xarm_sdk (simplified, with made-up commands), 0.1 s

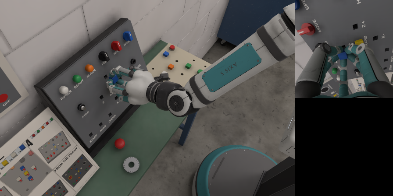R 671 332 243, 93 -1 -37, -10 95 -29, 18, tips 0 -17 146, 16 -5 145, 10 13 146, -10 13 146, -18 -6 147. Base. Camera 341 665 831, 30 -47 -83, -82 -58 4
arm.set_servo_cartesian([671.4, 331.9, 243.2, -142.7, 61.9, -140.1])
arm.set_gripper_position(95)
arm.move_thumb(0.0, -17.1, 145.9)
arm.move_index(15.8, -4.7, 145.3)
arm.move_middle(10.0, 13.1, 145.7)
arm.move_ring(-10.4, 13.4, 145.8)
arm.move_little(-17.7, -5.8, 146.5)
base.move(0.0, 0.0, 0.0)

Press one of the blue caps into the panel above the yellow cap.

arm.set_servo_cartesian([675.3, 331.9, 241.0, -142.7, 61.9, -140.1])
arm.set_gripper_position(14)
arm.move_thumb(0.0, -3.0, 137.9)
arm.move_index(-0.3, -7.5, 137.1)
arm.move_middle(-3.1, 4.0, 137.6)
arm.move_ring(0.0, -3.1, 133.9)
arm.move_little(4.9, 0.8, 132.0)
base.move(0.0, 0.2, 0.0)
